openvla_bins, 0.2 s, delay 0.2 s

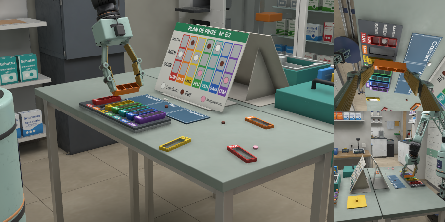R -150 -101 1812, 26 96 -6, 79 -18 58, 105. Base. Camera 546, -1 -95 -30

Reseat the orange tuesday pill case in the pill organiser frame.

112 139 131 102 133 110 139 128 128 128
